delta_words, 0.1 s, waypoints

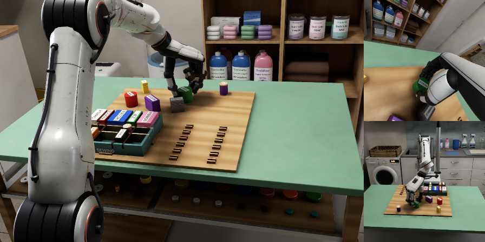R -31 507 1163, 1 100 -1, 84 0 55, 43, tips 21 31 177, 34 96 178, 9 95 179, -14 57 93, -30 55 84. Base. Camera 559, -4 47 88, 100 8 0

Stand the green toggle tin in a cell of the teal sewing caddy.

R left 10 up 40 near 10 tipaway 0 close 17t501517496i499493498m499492497r500500494l501501494 B500501500
